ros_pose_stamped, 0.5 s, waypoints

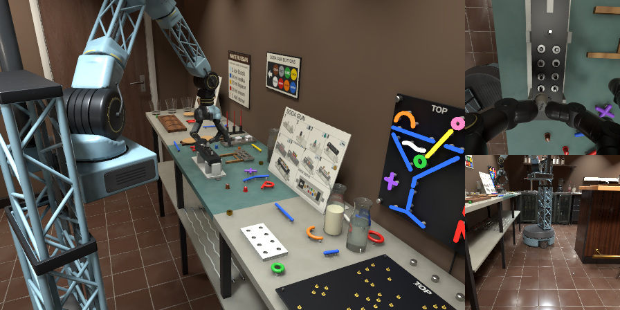R 626 241 1040, 0 0 -100, 93 -37 0, 7, tips 0 -18 157, 30 95 176, 0 13 160, -30 95 177. Base. Camera -242 -886 1554, 62 69 -37, 74 -67 0
pose: {position: {x: 0.6264, y: 0.2415, z: 1.0395}, orientation: {x: 0.829, y: 0.560, z: 0.002, w: 0.001}}
gripper: {position: 0.0075}
thumb: {thumb_x: 0.0000, thumb_y: -0.0176, thumb_z: 0.1574}
index: {index_x: 0.0303, index_y: 0.0952, index_z: 0.1758}
middle: {middle_x: 0.0000, middle_y: 0.0132, middle_z: 0.1598}
ring: {ring_x: -0.0303, ring_y: 0.0945, ring_z: 0.1766}
base: {forward: 0.0000, left: 0.0000, turn_left: 0.000}

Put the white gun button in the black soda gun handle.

pose: {position: {x: 0.6451, y: 0.3041, z: 1.0165}, orientation: {x: 0.817, y: 0.576, z: 0.003, w: -0.003}}
gripper: {position: 0.0000}
thumb: {thumb_x: 0.0000, thumb_y: -0.0140, thumb_z: 0.1554}
index: {index_x: 0.0303, index_y: 0.0950, index_z: 0.1759}
middle: {middle_x: 0.0000, middle_y: 0.0081, middle_z: 0.1575}
ring: {ring_x: -0.0303, ring_y: 0.0944, ring_z: 0.1767}
base: {forward: 0.0004, left: 0.0000, turn_left: 0.000}
